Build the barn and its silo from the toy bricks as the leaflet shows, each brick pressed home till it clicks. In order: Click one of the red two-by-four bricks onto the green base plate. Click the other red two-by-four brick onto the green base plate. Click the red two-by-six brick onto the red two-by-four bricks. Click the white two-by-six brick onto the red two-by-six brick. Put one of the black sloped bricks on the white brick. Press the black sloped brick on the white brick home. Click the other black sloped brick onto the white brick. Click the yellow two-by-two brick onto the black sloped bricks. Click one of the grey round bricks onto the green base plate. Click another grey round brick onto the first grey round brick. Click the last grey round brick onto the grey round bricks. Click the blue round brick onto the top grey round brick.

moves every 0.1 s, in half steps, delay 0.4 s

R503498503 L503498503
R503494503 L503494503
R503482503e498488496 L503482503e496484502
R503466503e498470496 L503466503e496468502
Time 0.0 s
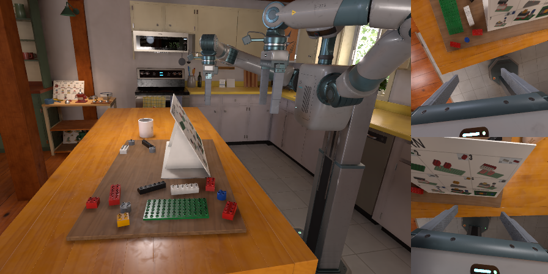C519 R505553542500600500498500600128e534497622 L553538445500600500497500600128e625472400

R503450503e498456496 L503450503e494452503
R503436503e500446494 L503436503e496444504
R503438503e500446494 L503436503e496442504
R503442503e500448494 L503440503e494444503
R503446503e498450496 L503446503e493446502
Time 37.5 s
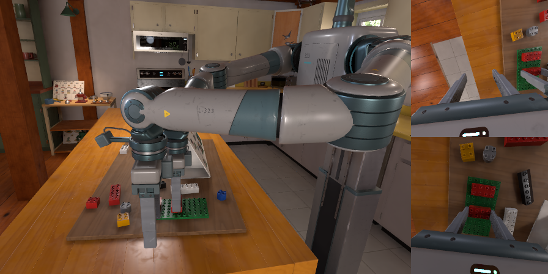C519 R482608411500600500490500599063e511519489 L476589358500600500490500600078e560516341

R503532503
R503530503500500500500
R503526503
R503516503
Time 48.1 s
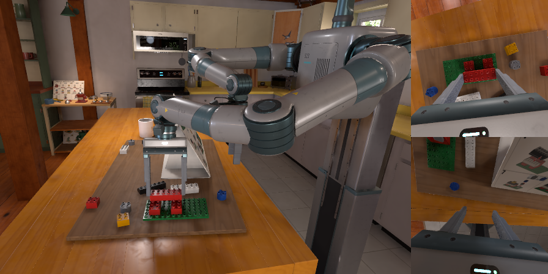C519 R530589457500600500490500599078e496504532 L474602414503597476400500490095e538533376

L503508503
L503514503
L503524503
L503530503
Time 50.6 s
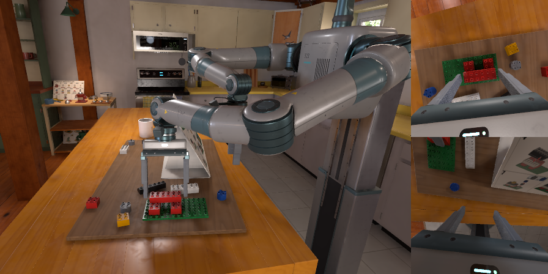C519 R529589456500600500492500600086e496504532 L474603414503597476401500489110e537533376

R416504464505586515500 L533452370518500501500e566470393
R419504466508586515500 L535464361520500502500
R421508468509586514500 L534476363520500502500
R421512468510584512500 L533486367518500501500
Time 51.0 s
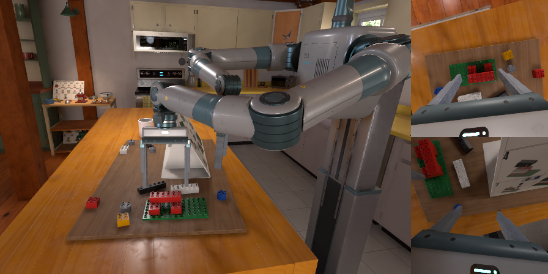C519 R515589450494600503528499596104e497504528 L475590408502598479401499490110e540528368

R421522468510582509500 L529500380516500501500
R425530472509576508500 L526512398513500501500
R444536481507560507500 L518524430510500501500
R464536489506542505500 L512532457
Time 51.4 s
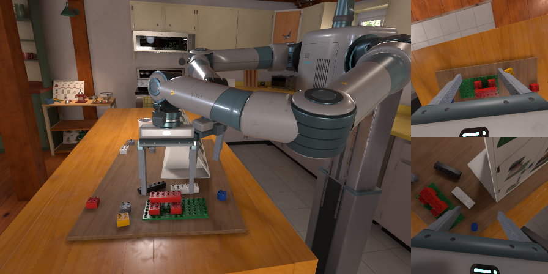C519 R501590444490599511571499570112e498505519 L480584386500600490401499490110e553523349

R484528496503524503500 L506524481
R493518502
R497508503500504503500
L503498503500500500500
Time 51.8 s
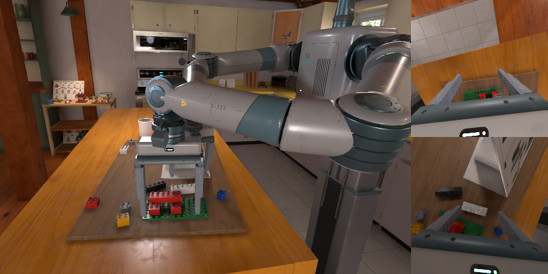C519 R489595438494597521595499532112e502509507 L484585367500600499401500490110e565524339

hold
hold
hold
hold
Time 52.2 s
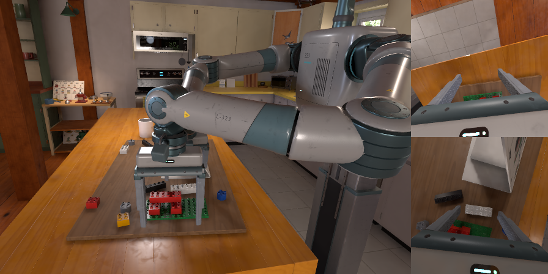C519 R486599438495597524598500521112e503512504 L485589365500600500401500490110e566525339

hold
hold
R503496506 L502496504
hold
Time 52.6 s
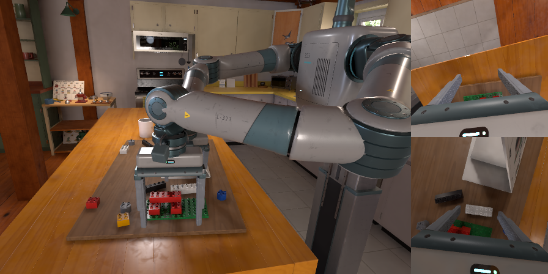C519 R486599438495597524598500521112e503512503 L485589365500600500401500490110e566525339

hold
R502498504
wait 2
R500514503
R500530503
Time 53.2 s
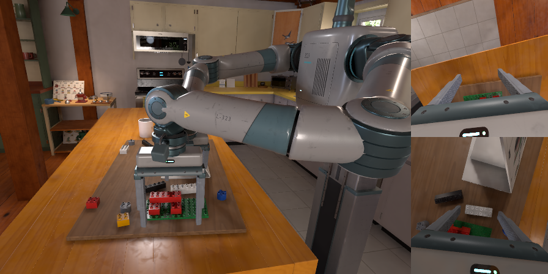C519 R486599438494597524598500521112e503512504 L485589365500600500401500490110e566525339

R501544501
R501548501
R501540501
R502530504
R502518504
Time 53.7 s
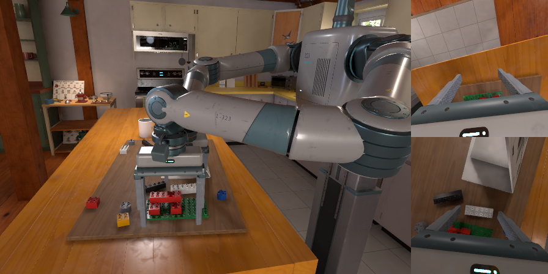C519 R486602438495597524598500521112e503514504 L485589365500600500401500490110e566525339

R502508504500500500460
R503502503500500500460
R501500501500500500460
R503500503500500500490 L503498503
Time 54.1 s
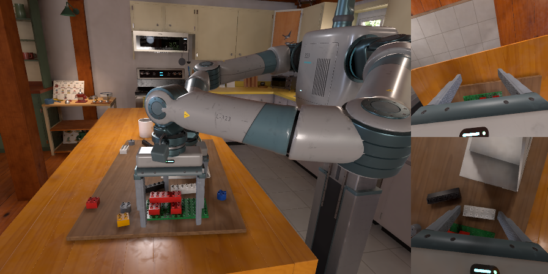C519 R486609438495597524598500521112e505518502 L485589365500600500401500490110e566525339

R503500503500500500490
R503498503499500499490
R503496503499502499500
R503478503500516500500
R503460503500534500500
R504446498499558501500
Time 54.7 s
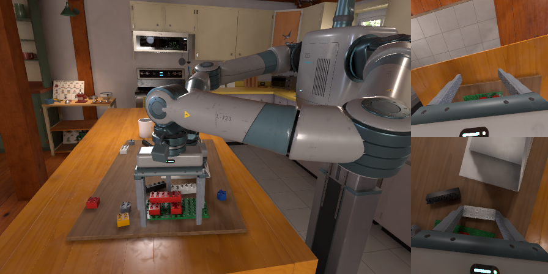C519 R486610438495597524598500521095e505519502 L485589365500600500401500490110e566525339

R504446496500574500500
R504450493500584500500
R502454489500588500500
R502460483500588500500
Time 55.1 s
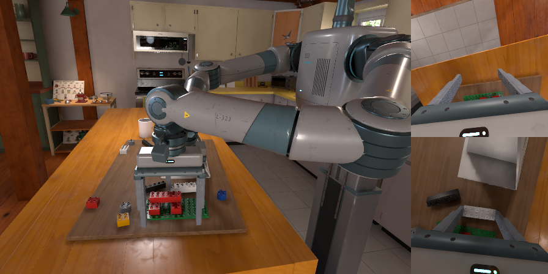C519 R486607438497597524599500513095e505518502 L485589365500600500401500490110e566525339

R501464479500588500500
R498468476500588500500
R498472473500588500500
R495476470500590500500
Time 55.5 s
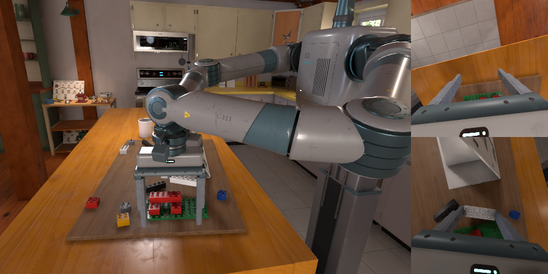C519 R486599436508597523595500468095e504515502 L485589365500600500401500490110e566525339

R493480469500590500500
R492484468499590501500
R490488466499588501500
R489490465499588501500
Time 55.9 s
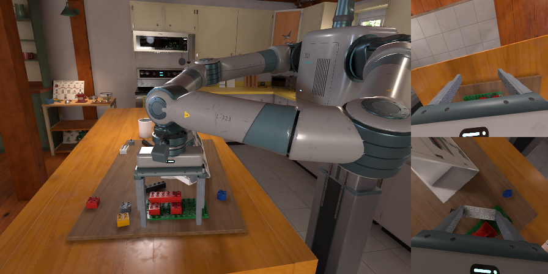C519 R486594432518597516566500425095e505514500 L485589365500600500401500490110e566525339

R487492464500590500500
R487494464500590500500
R487496464500590500500
R486498462499588501500
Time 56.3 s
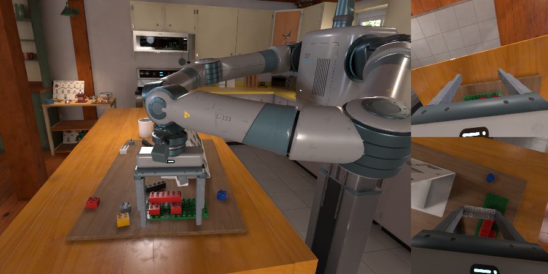C519 R484591426523597505520500402095e505514500 L485589365500600500401500490110e566525339

R486498462497590500500
R484500461497590500500
R481502461499590499500
R481508461500590500500
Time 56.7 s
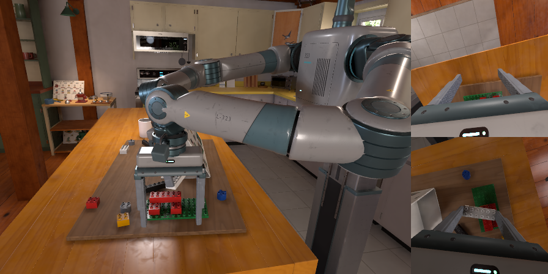C519 R481590419523597493468501405095e505515500 L485589365500600500401500490110e566525339

R481514461500588500500
R483526465499584501500
R486538474499576501500
R492544488499552501500
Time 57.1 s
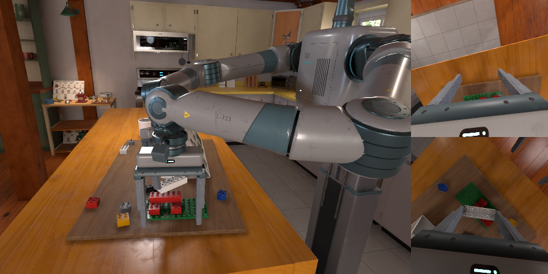C519 R478591412516597482425500434095e504515502 L485589365500600500401500490110e566525339

R498542496
R500530503500510500500
R502518504
hold
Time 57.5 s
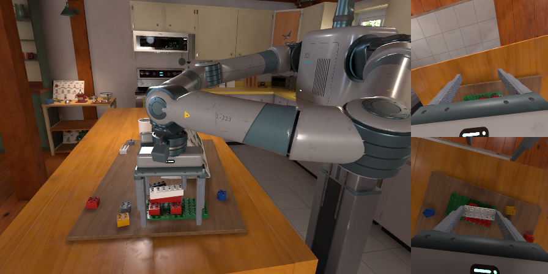C519 R475595406505597477403500478095e505517500 L485589365500600500401500490110e566525339

hold
R503498503
hold
hold
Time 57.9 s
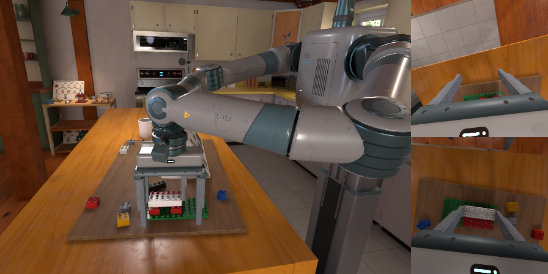C519 R474601405503597476401500490095e506520499 L485589365500600500401500490110e566525339

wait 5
R503498506
R502498507
hold
R500500506
R502500504
R502502504
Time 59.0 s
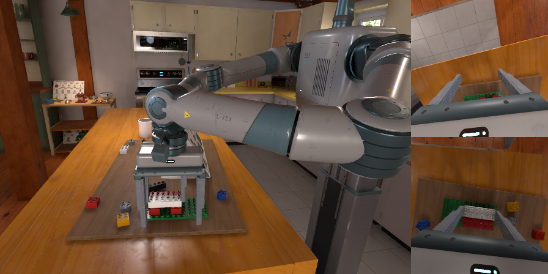C519 R474602405503597476401500490095e507520499 L485589365500600500401500490110e566525339

R503502503
R503506503
R503514503
R503522503
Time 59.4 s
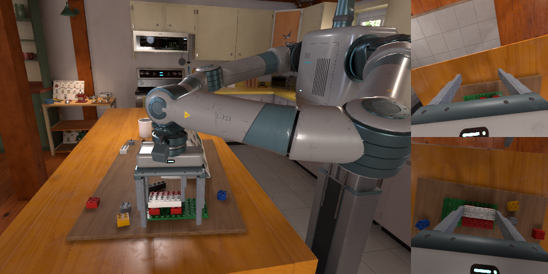C519 R474602406503597476401500490095e506520499 L485589365500600500401500490110e566525339

R503528503
R503532503
R503532503
R503526503
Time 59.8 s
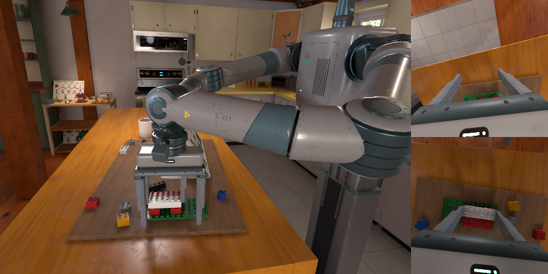C519 R474603406502597476401500490095e507521499 L485589365500600500401500490110e566525339

R503516503
R504504504
R504502504
hold
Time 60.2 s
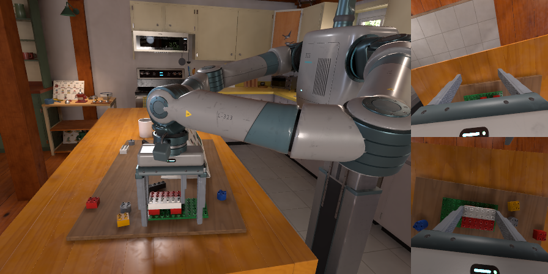C519 R474604406502597475401500490095e507522498 L485588365500600500401500490110e566525339

hold
R504502504
hold
hold
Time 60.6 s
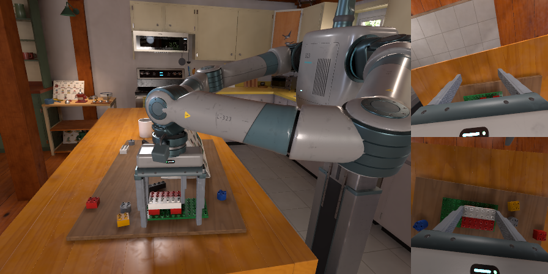C519 R474604406502597475401500490095e507522499 L485589365500600500401500490110e566525339

R504500504500500500515
hold
R502496504
R502488504
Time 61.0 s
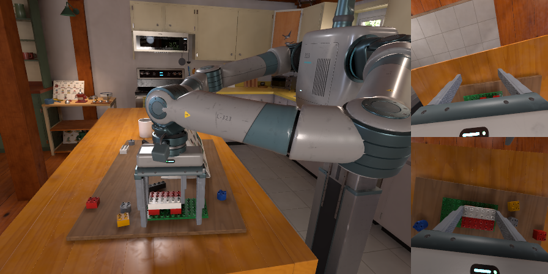C519 R474604406502597476401500490095e507521499 L485589365500600500401500490110e566525339

R502472504
R503450506
R502422507501504499500
R496396513503508500500
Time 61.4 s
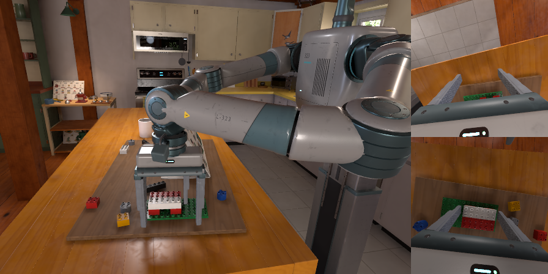C519 R474604406502597476401500490110e507522499 L485589365500600500401500490110e566525339

R483380533503512500500
R467378557504516501500 L500498508
R448396586506520500500e475430553 L493498529500496500500
R436422607506522500500 L482498557500494500500e462502530
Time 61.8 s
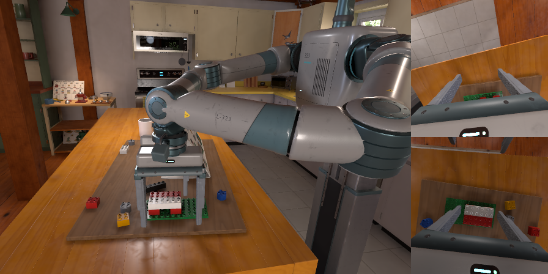C519 R474595406502597476400500491110e505518501 L485589365500600500401500490110e566525339

R423452625507524498500 L468500590500488500500e445506547
R420474633506526497500 L458500619500482500503e432510565
R423490639506526497500 L453502636500476500500e420514581
R428496643507528498500 L451502645499474501500e416512591
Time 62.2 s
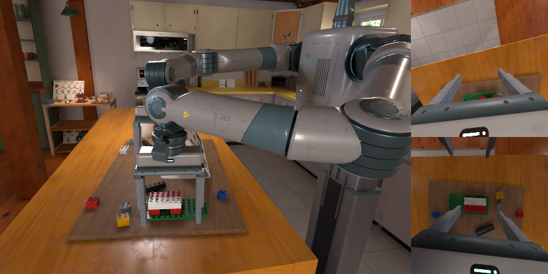C519 R468576415499598478400499500110e501505508 L484589367500600500401500489110e566525339

R435498644507528498500 L451502648499472501500
R442498648507528498500 L451502648499470501500
R452498652507530498500 L451502648500470500500
R459498653507530498500 L451504648500470500500
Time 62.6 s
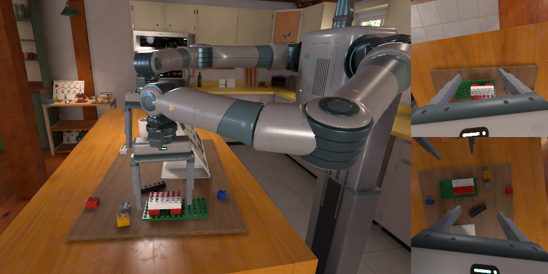C519 R454572437497598482401500515110e497500523 L477589386500600501402501478113e556527348

R469498648507528498500 L453506639500474500500
R476498641507526498497e507490580 L457510629500476503500e442500616
R481498627507524498497e508454562 L465514606500482503500
R486498612506522497500e509428544 L472520583500486503500
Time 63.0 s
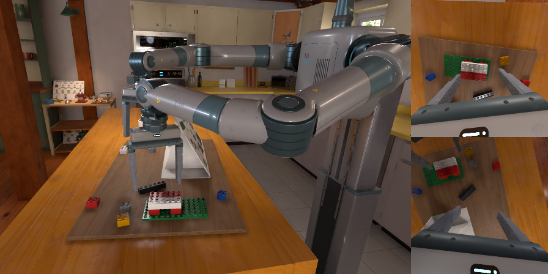C519 R444572462496599486405500532110e496499539 L468590410501600500408501462113e543529365

R487496602506520497500e513426536 L480522563500490503500
R489496607506522497500e514442538 L485526549501492501500
R485496625506524497500e515460546 L489530536501492501500
R482498641506526497500e516474553 L494530524
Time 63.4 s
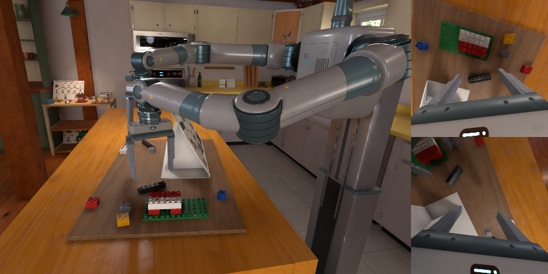C519 R439572485495599490411500546107e497496555 L460592431501600500414501450113e533529383

R481500654506526497500 L498522514
R481508654504526496500 L502512507
R485524649505526494500
R486548636505524494500
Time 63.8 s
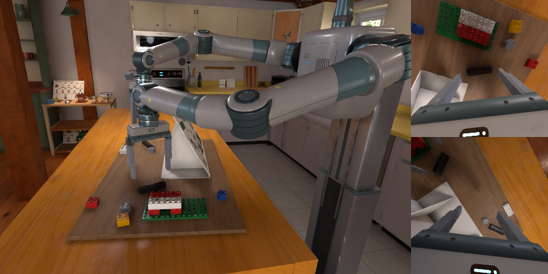C519 R436572504496600494418500557107e500484564 L457597439501600500416501445113e530531393

R488576617506522497500
R491596590506520497500
R495602561504516498500
R499592534504514498500
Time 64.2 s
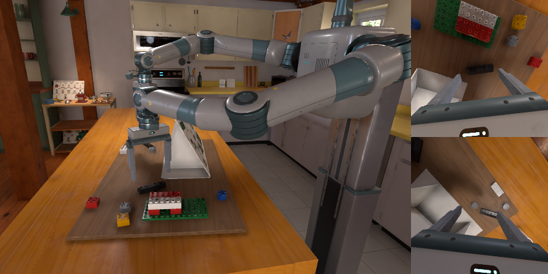C519 R432575530498600497428501569107e503483576 L457600441500600500417500445113e529532395

R502572515503510500500 L503498497
R503550506
R504530501
hold
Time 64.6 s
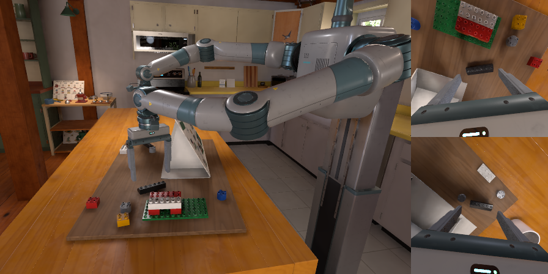C519 R430591545500600499436501577107e504492580 L457600441500600500417500445113e530532395

hold
hold
hold
R503498497
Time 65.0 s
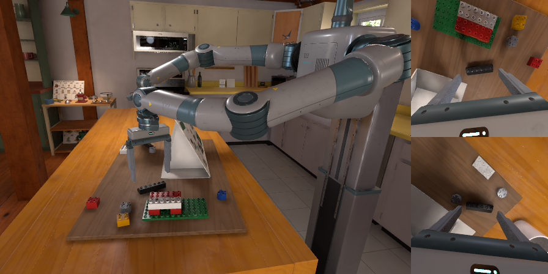C519 R430599546500600500438500579107e503499578 L456600441500600500417500445113e530532395

hold
L504498496
L505498494
hold
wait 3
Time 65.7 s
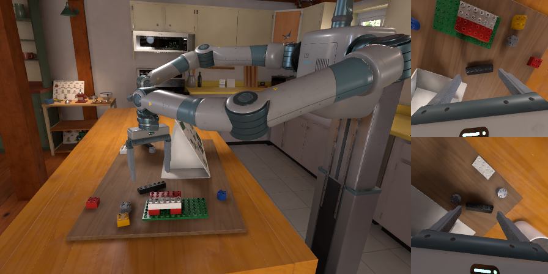C519 R430600546500600500438500579107e503499578 L456600441500600500417500445113e530532395

L504514496
L504530496
L504546496500502500500
L503548497
L504542498
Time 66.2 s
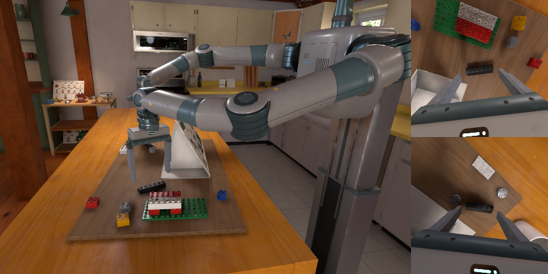C519 R430600546500600500438500579107e503499578 L457600440500600500417500445113e530532395

L504532498
hold
L504508498499500501460
R504496498500502500500 L504502498500500500460
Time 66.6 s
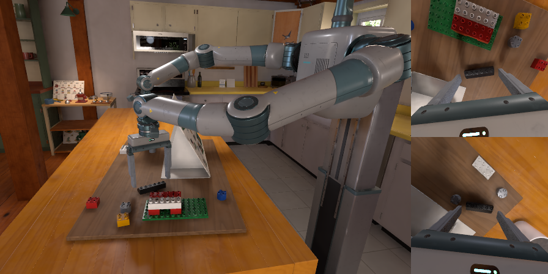C519 R430600546500600500438500579107e503499578 L457606440500600500416500445113e531535396

L504500498500500500460
L504498498500500500490
L504498498500500500490
L504498498500500500490
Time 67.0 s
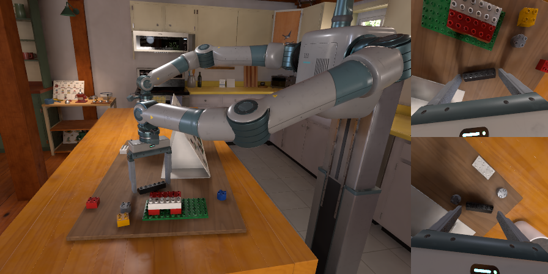C519 R430600546500600500438500579107e503499578 L457611440500600500416500445107e531537397

L503494497
L505472494
L511448483
L525426455
L541420426500504500500e518470413
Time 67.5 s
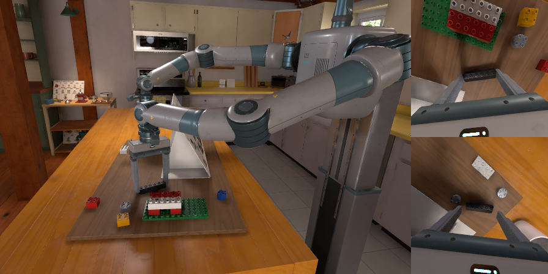C519 R430600546500600500439500579107e503499578 L457611440500600500416500446095e531537397

R504496498 L543432418500520500500
L540452428501542499500
L529472448500564497500
L521482465500576497500
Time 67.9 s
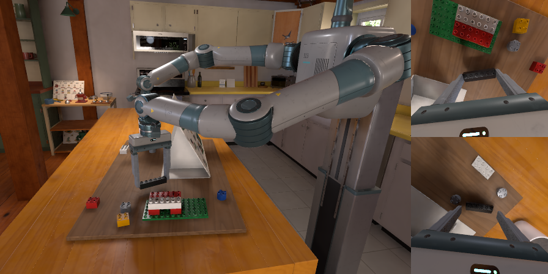C519 R430600546500600500439500579107e503499578 L459603436500600500416499446095e532535392

L515486475500584500500
L513490480500586500500
L513492480500586500500e504480481
L513492480500586500500
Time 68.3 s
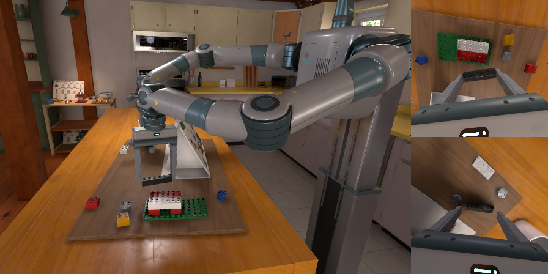C519 R430600546500600500439500579107e503499578 L465595425500600500405500469095e536532378

L513492480500586500500
L512492481501586499500
L511492483500586500500
L511494483500588500500
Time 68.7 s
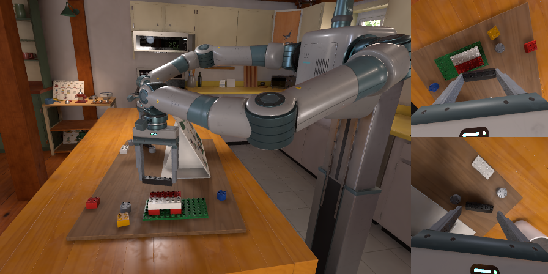C519 R430600546500600500439500579107e503499578 L466594421500600500402500518095e537529373

L511494483500588500500
L511494483500586500500e501486490
L512494484500586500500e502484489
L512494484500586500500e502484489
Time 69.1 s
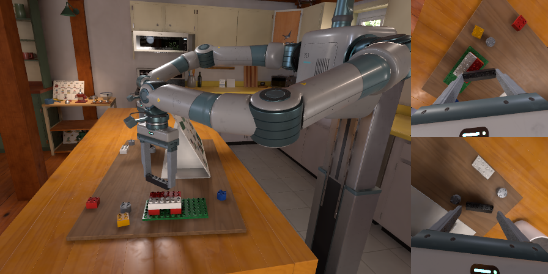C519 R430600546500600500439500579107e503499578 L468593418500600500423500563095e539526370

L511494483500588500500e501484490
L511496483500588500500
L511496483500588500500
L512496484500586500500
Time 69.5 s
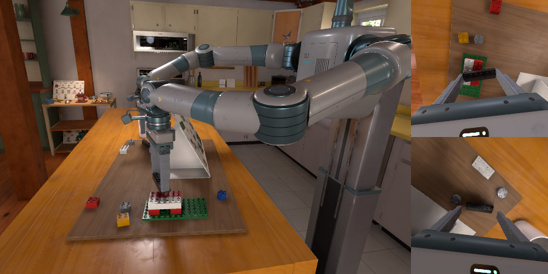C519 R430600546500600500439500579107e503499578 L469592416500600500464500593095e540524367

L511496483500586500500
L512498481500586500500
L512498481500588500500
L512500481500588500500e504488490
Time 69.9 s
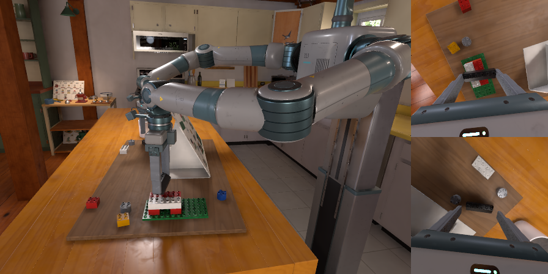C519 R430600546500600500439500579107e503499578 L471592413500600500514500599095e541522364

L512502481500586500500
L512506481500586500500
L511512483500586500500
L509516487500584500500
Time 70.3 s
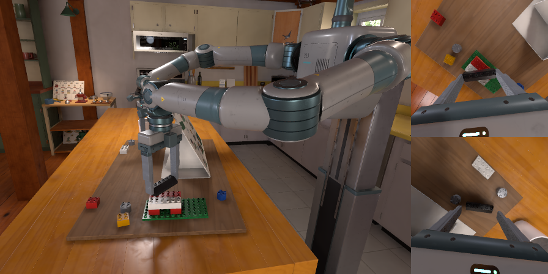C519 R430600546500600500439500579107e503499578 L472591410500600500561500580095e542521361

L508522488500570500500
L507526493499552501500
L504520496500532503500
L503512500
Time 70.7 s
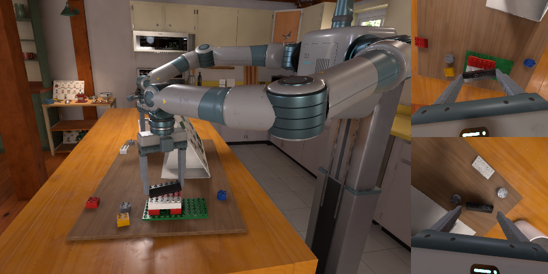C519 R430600546500600500439500579107e503499578 L474593407500600500592500540095e544519359

L503504500
hold
hold
hold
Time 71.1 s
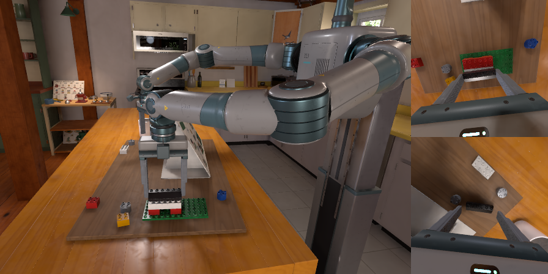C519 R430600546500600500439500579107e503499578 L474597406500600500599500512095e545521358

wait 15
L500500503
L500502503500502500500
L500502503
hold
L503500500
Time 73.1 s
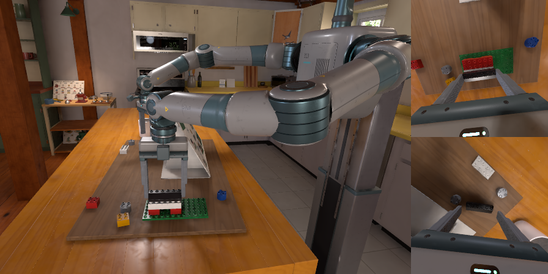C519 R430600546500600500439500579107e503499578 L474598406499600500599501511095e545521358

L503502500
L503504500
L503508500
L503516500
